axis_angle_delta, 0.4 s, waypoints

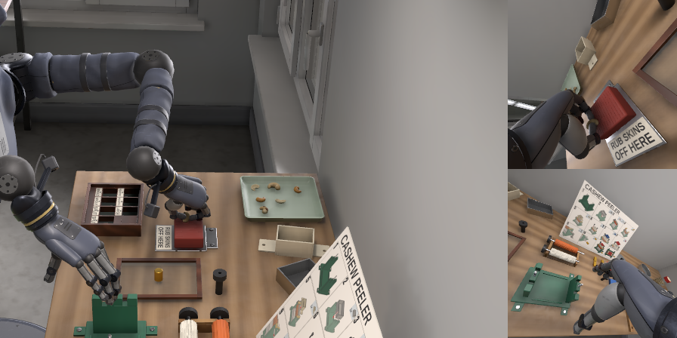R 502 -404 215, 0 0 -100, 100 0 0, 96, tips 15 -12 123, 21 106 124, 4 106 125, -13 107 122, -28 104 102. L 539 96 32, -16 39 -91, -95 -32 3, 1, tips 17 -34 106, 19 -55 108, 6 -45 63, -10 -43 56, -22 -42 50. Base. Camera 988 -1451 1121, -17 85 -51, 97 23 6

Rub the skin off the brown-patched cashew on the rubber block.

right position: 0.1 0.1 -0.1; rotation: -0.27 0.96 0.05 0.1
left position: -0.3 0.1 -0.3; rotation: 0.93 0.34 -0.08 3.9; gripper: 0.0; thumb: 0.1 -0.6 -0.2; index: 0.1 0.6 -0.3; middle: 0.0 0.1 0.0; ring: 0.0 0.0 0.0; little: 0.0 0.0 0.0
base: 0.0 0.0 0.0
